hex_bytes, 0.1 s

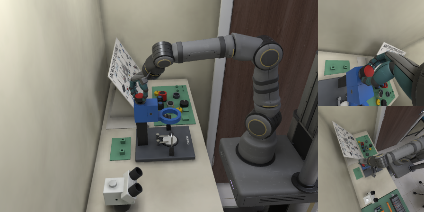R -78 536 842, 1 100 -1, -72 1 69, 31, tips 13 18 104, 21 62 105, 5 61 105. Base. Camera 1597, -1 57 82, 100 2 0

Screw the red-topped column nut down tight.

80B8027FE8017F3A70CD5800800800800800800800800800800800800
